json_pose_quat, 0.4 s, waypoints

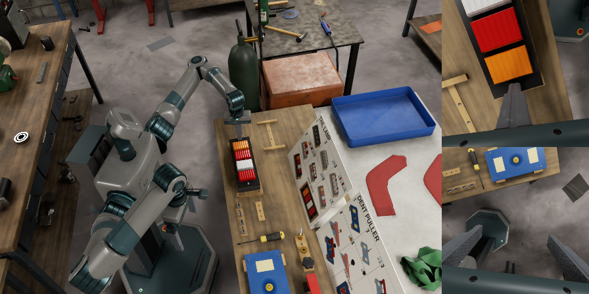R 415 -300 446, 0 0 -100, 0 -100 0, 128. L 385 435 78, 1 0 -100, -98 -22 -1, 0. Base. Camera 805 -856 1541, -25 62 -75, 96 26 -11
{"right": {"position": [0.415, -0.300, 0.446], "rotation": [0.000, -1.000, 0.000, 0.000], "gripper": 0.128}, "left": {"position": [0.385, 0.435, 0.078], "rotation": [0.005, -0.780, 0.625, -0.002], "gripper": 0.000}, "base": [0.000, 0.000, 0.000]}

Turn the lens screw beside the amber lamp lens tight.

{"right": {"position": [0.417, -0.299, 0.446], "rotation": [0.000, -1.000, 0.000, 0.002]}, "left": {"position": [0.383, 0.431, 0.063], "rotation": [-0.001, -0.375, 0.927, -0.001]}}
